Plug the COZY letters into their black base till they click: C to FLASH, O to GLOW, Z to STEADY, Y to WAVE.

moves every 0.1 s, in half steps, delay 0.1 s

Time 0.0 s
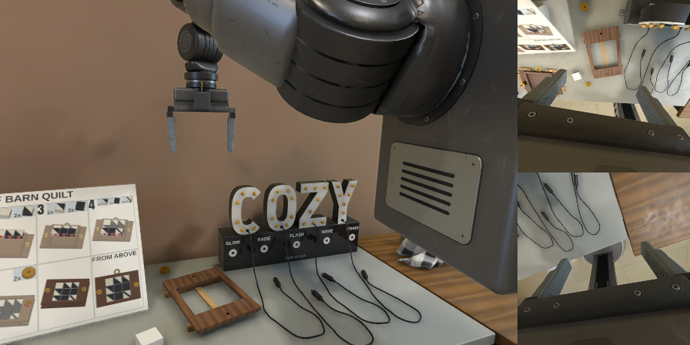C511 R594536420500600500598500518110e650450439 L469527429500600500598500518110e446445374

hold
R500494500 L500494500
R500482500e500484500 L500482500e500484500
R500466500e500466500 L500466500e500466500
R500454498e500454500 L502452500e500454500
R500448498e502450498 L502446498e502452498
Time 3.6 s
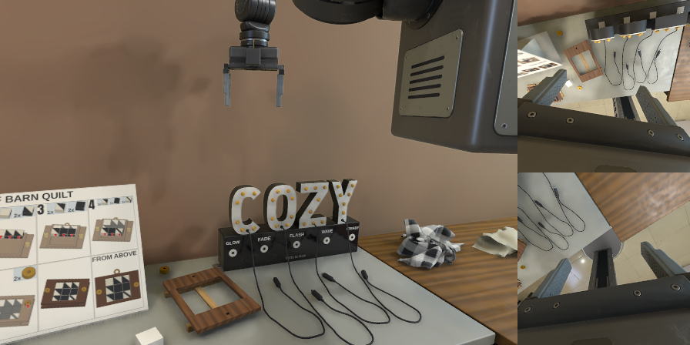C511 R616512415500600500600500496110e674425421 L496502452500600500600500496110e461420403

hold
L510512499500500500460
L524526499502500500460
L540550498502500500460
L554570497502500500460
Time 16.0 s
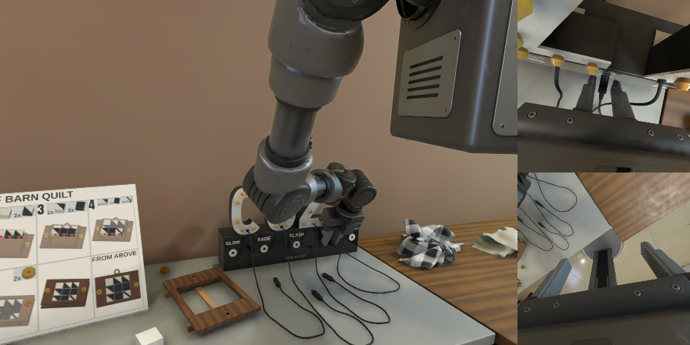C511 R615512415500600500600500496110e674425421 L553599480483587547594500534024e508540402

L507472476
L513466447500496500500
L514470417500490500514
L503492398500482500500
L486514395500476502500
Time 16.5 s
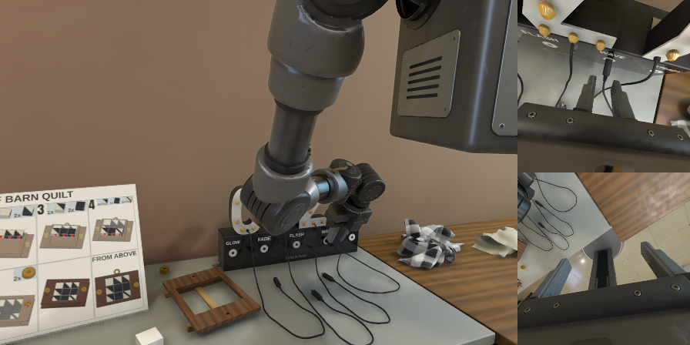C511 R615512415500600500600500496110e674425421 L556592468481587546592500538024e506546392

L469534406500472502500
L462542426500474500500
L469536450500480500500
L480524469500486500500
L491510485
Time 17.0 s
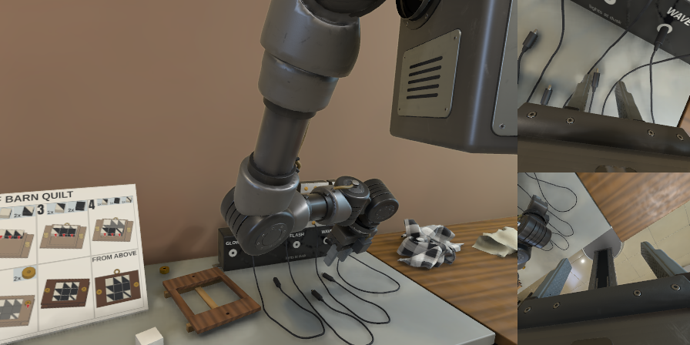C511 R615512415500600500600500496110e674425421 L549600449472586542583500556038e498548385

hold
hold
hold
hold
L496512506500502500478
L491524512
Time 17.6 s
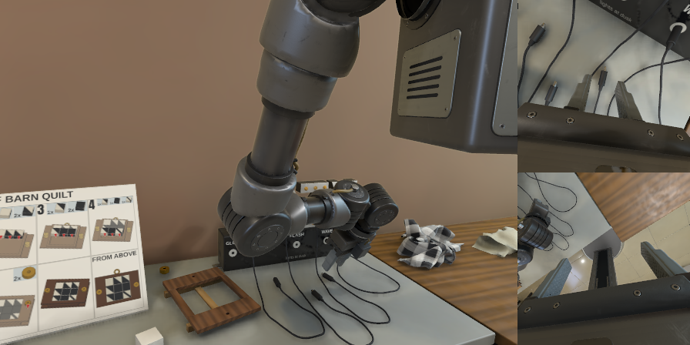C511 R615512415500600500600500496110e674425421 L548601447471586541582500558038e498548385

L491534514500504500500
L495536512
L502526508
L506514506
L508508504
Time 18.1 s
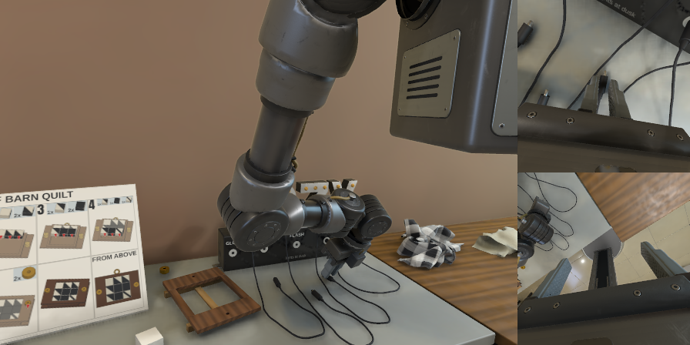C511 R615512415500600500600500496110e674425421 L547608450472586542583500556016e498547388

L504508500
L500506500
hold
hold
L500500498500500500484
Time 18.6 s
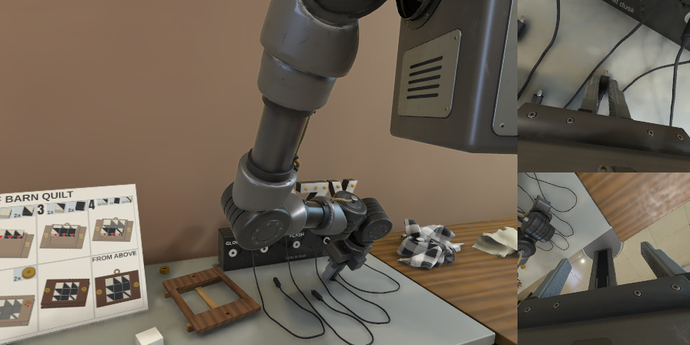C511 R615512415500600500600500496110e674425421 L548610451472586542583500556016e499547388

hold
hold
hold
hold
hold
L500486500500502500500
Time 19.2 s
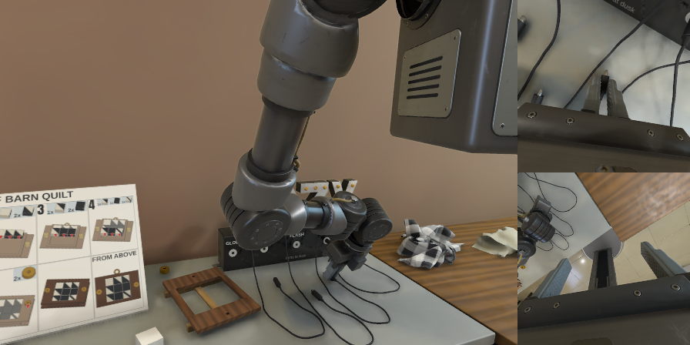C511 R615512415500600500600500496110e674425421 L548610451472586542583500556012e498547388

L504468502500504500500
L514442507500508500500
L531430516500514500500
L559446529500516500500
L582474542500516502500
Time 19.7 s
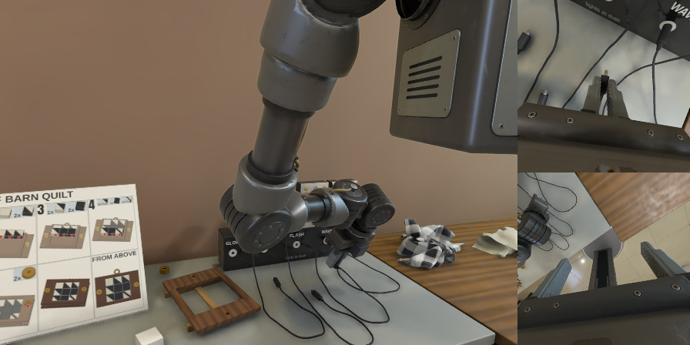C511 R615512415500600500600500496110e674425421 L552598453476587544587500550012e502548388

L596494549500516502500
L597502551500516500500
L589506553500514498500
L573506554500512498500e569466550
L545504558500510500500
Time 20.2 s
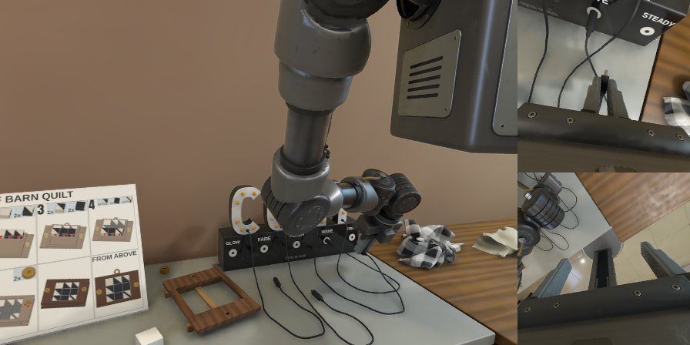C511 R616512416500600500600500496110e674425421 L573597464480587546592501539012e519543399

L519502563500506500500
L497504564
L485502559500502498500
L484500545
L488500529
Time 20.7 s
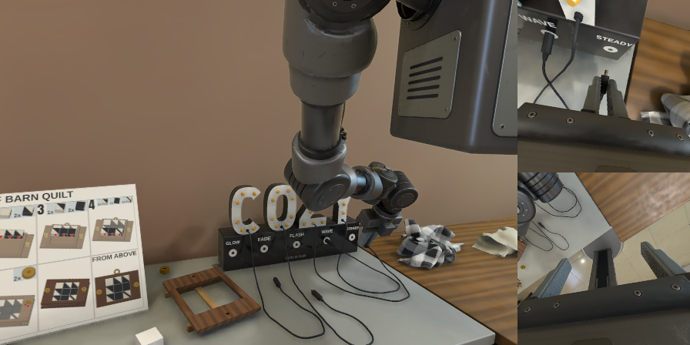C511 R615512416500600500600500496110e674425421 L577599481483587547594500534012e528534409

L495498514
hold
L500500500
hold
hold
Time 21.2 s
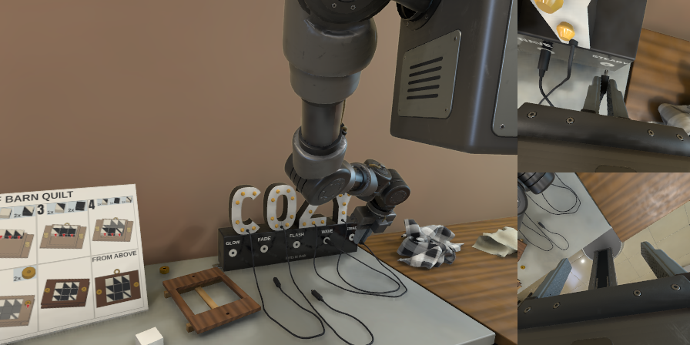C511 R615512415500600500600500496110e674425421 L576598484483587547594500534012e528533410

L498500504
L497498510
L497498512
L495498512
L495500512
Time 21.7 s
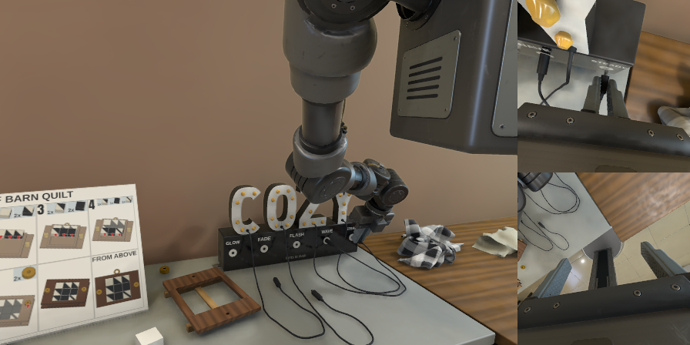C511 R615512415500600500600500496110e674425421 L576599486483587547594500534012e529532411

L495500514
L493500518504498500500
L489500523
L489500525506498500500
L484500529
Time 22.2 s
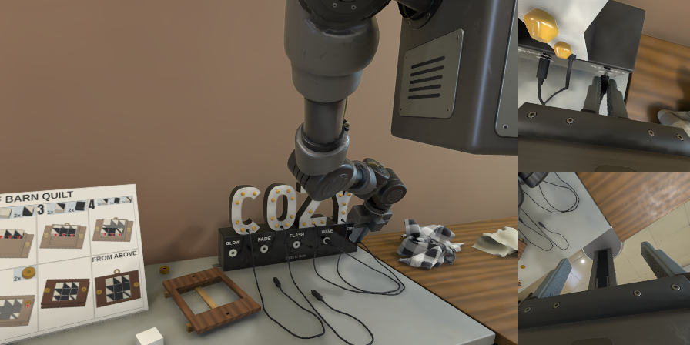C511 R616511415500600500600500496110e674425421 L575598487483587547594500534012e530531412

L487500527
L487500523506498502500
hold
hold
L491500518504498500500
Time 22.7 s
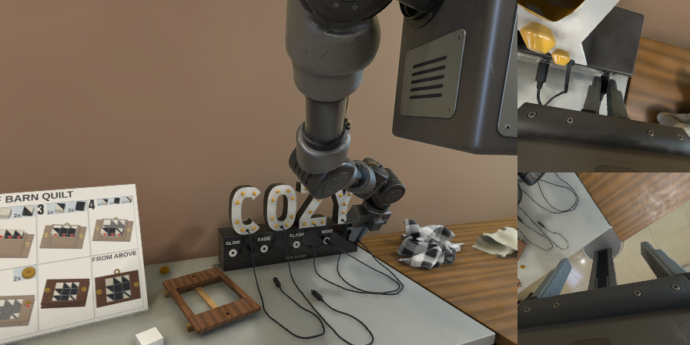C511 R616511414500600500600500496110e674425421 L575598488482586547594500534011e530531412

L493500512
L498500504502500500500
L500500498500500500500
L500500496
hold
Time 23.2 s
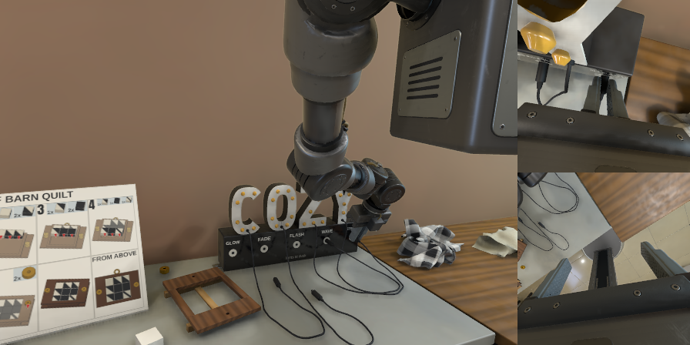C511 R615512416500600500600500496110e674425421 L575598488483587547594500534011e529531412

hold
L500500500
L500500502500500500513
hold
hold
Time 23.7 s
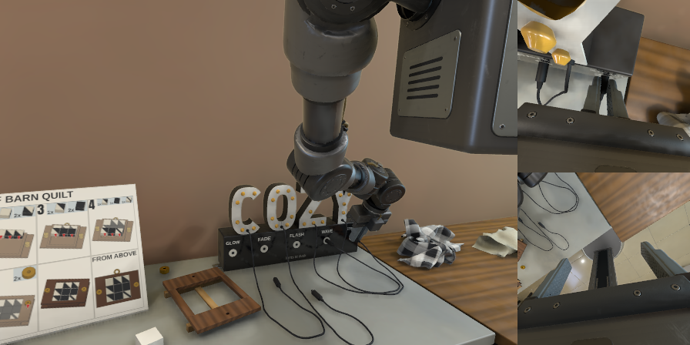C511 R615512415500600500600500496110e674425421 L575598488483586547594500534019e530531412

hold
L500498498
L501486490
L505474478
L511466451
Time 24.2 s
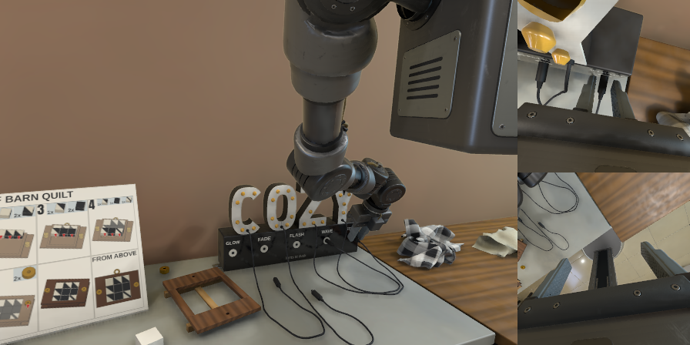C511 R615512415500600500600500496110e674425421 L575597487483586547594500534024e528532411

L512466425500498500514
L497478404500496500500
L479490399500494500500
L453502403
L434508414498496500500
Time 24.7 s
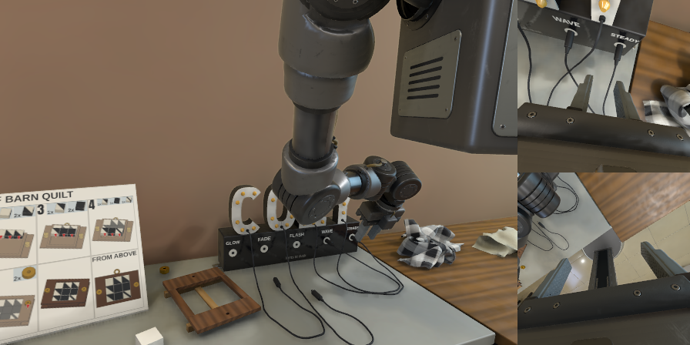C511 R616512415500600500600500496110e674425421 L575591469482586547593500536038e521542401

L422510418498496500500
L422510420500496502500
L422512422500496502500
L422512420500496502500e423512436
L424514422500496500500
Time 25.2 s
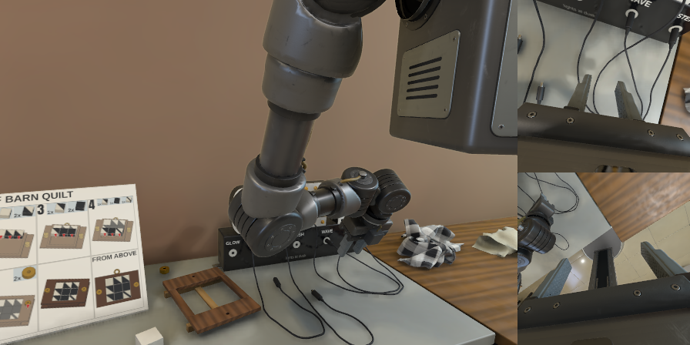C511 R615512415500600500600500496110e674425421 L555593445480586546592500539038e497550381

L426518422500496500500
L434526430498496500500
L447532439498496500500
L466528458
L481518475
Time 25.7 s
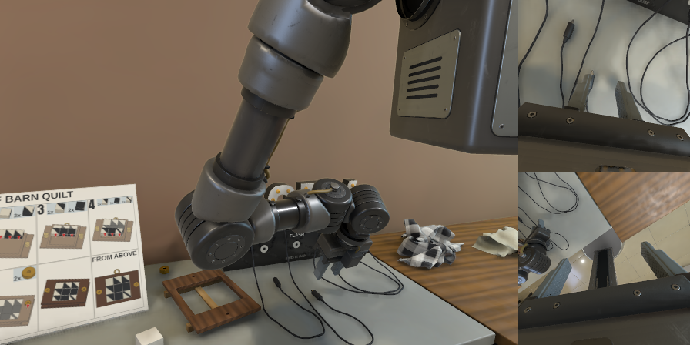C511 R615512415500600500600500496110e674425421 L540598429479587545591500542038e481548373

L493508490
L498504496
hold
hold
hold
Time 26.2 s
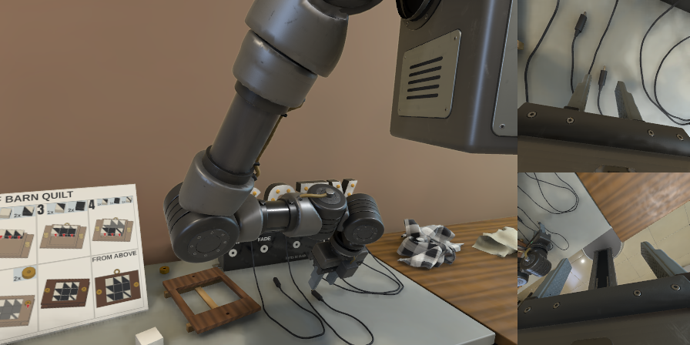C511 R615512415500600500600500496110e674425421 L537601425479587545591500542038e478546373

L498510508500500500485
L495522514
L493532516
L495534512500502500500
L498530506
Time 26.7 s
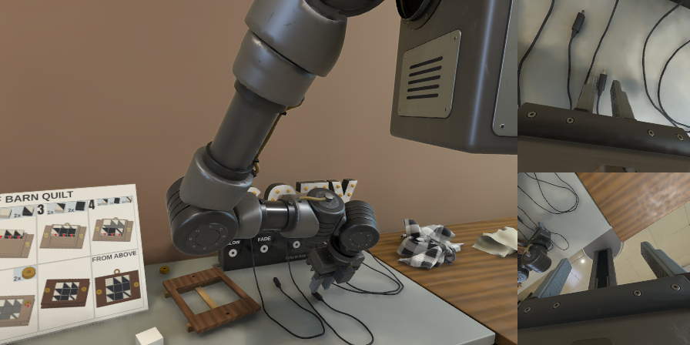C511 R615512415500600500600500496110e674425421 L536607428479587545591500542023e477543378

L500524502
L500514498
hold
hold
L500500500500500500477
hold
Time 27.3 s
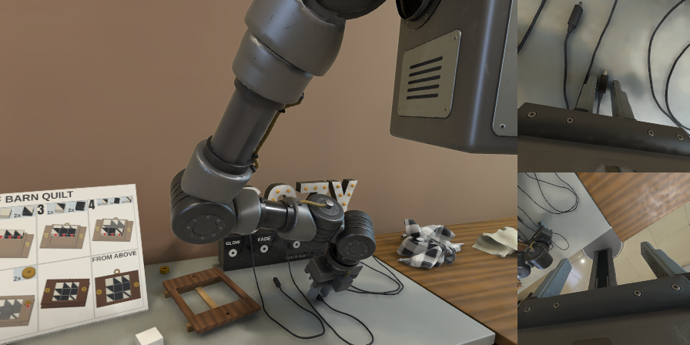C511 R615512415500600500600500496110e674425421 L536610428479587545591500542023e477542381

hold
hold
hold
hold
L500486500
L498468500500502500500
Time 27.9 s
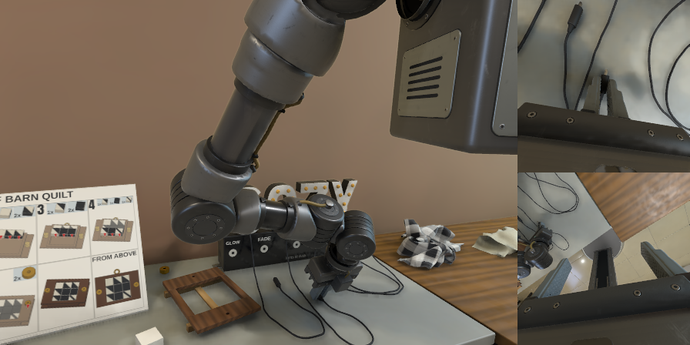C511 R615512415500600500600500496110e674425421 L536610428479587545591500542012e477542381

L488446501
L472432504500504500500
L441446509502504500500
L415470513502504502500
L399490519502504502500
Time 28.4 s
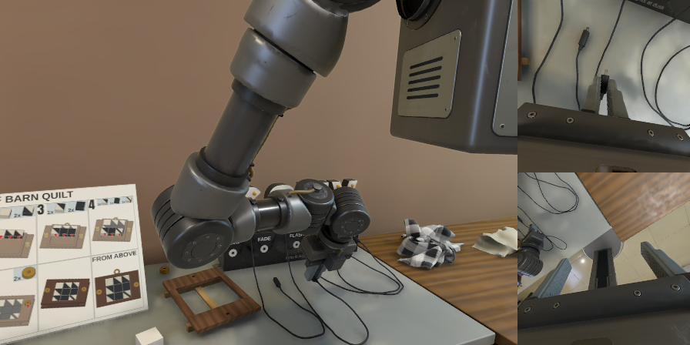C511 R616512415500600500600500496110e674425421 L530598429481587546592500539012e474545367

L399502519500504500500
L397504519500504500500e454474455
L401504519500504500500e458474466
L408502527502504500500
L422506532
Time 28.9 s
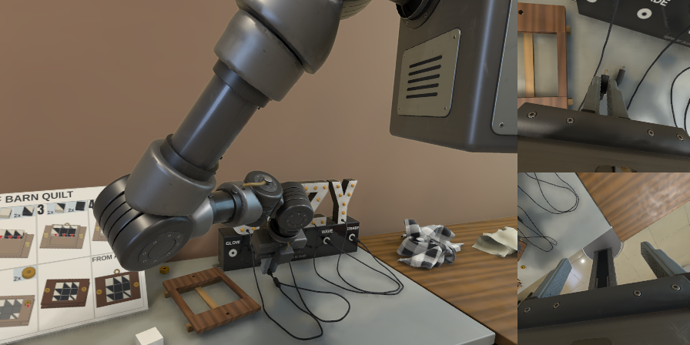C511 R615512415500600500600500496110e674425421 L502597434482587547594500535012e459538354

L438504543500502502500
L455504550
L471502555
L479500553
L486500543
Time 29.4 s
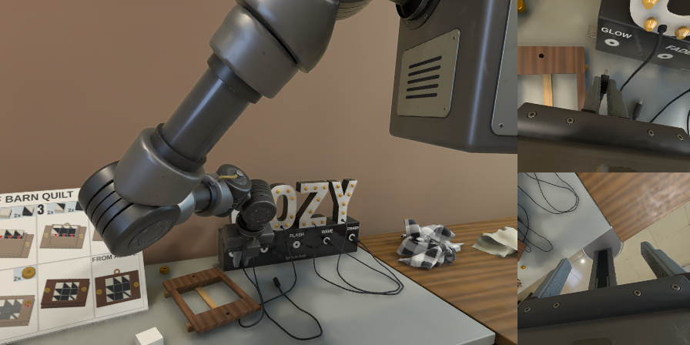C511 R615512415500600500600500496110e674425421 L489599446482586547594500534012e459536360

L490500530
L495500514
L498498504
hold
hold
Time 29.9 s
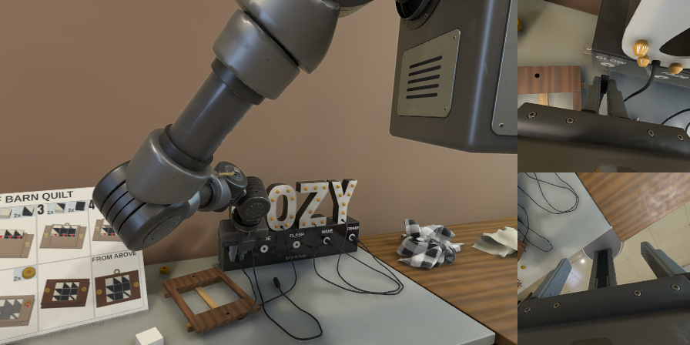C511 R615512415500600500600500496110e674425421 L487599452482586547594500534012e460537363

hold
L500500504
L497500510
L495500514
L495500512
L495500512
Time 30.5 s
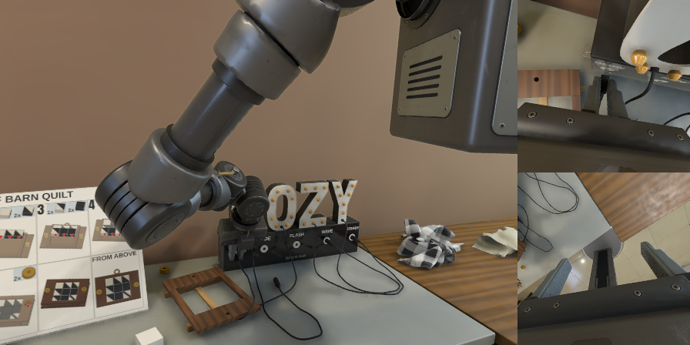C511 R615512415500600500600500496110e674425421 L486599453482586547594501534012e460537364

L495498514
L493498520
L491498526504498500500
L486496531508498500500
L486498533
